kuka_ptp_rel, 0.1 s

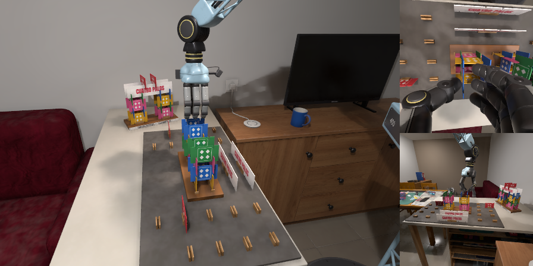R joints 5 41 -1 91 8 52 -131, 772 -46 221, -6 10 -99, -51 85 11, 16, tips 0 -21 176, 30 18 178, 0 19 178, -30 18 177. Torso joints 629. Base. Camera 471 686 552, 31 -82 -47, -93 -36 2

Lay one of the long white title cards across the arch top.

PTP_REL {A1 -0.46, A2 -2.21, A3 -1.27, A4 4.05, A5 1.91, A6 -1.85, A7 3.84}
GRIP(16.4)
